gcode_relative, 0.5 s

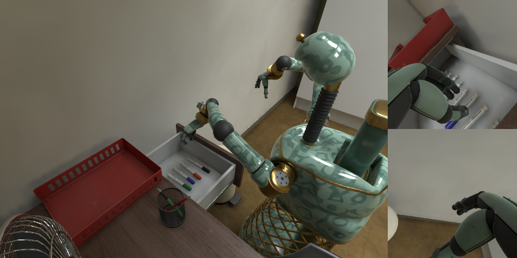R 349 -216 303, 0 0 -100, 81 -59 0, 81, tips 13 -10 103, 18 89 104, 3 90 105. L 495 147 153, 13 8 -99, -17 -98 -10, 22, tips 13 -22 105, 18 -57 105, 3 -57 105. Camera -29 650 819, 53 -55 -64, -74 -68 -3

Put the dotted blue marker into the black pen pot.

T1 G91 G1 X0.0 Y-0.1 Z0.0
T2 G91 G1 X8.4 Y70.9 Z-72.3 A-3.5 B6.6 C8.2 S22.3
